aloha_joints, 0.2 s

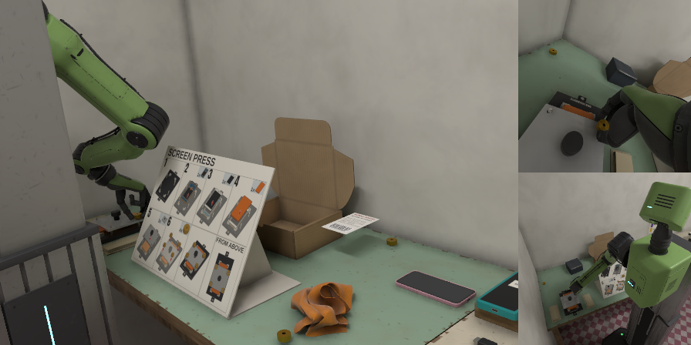R joints -26 37 104 -96 124, 218 -462 51, 0 -5 -100, -39 -92 4, 17, tips 14 32 124, 24 63 125, 6 64 126, -10 41 57. Torso joints 813. Base. Camera -1057 348 528, 67 -70 -26, -74 -67 -10
[-0.455, 0.640, 1.807, -1.678, 2.170, 0.18, 0.014, 0.032, 0.124, 0.024, 0.063, 0.125, 0.006, 0.064, 0.126, -0.010, 0.041, 0.057, 0.813, 0.000, 0.000, 0.000]

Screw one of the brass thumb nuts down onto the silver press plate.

[-0.410, 0.620, 1.779, -1.752, 2.226, 0.02, 0.017, 0.037, 0.122, 0.023, 0.058, 0.124, 0.006, 0.059, 0.123, -0.010, 0.042, 0.056, 0.813, 0.000, 0.000, 0.000]
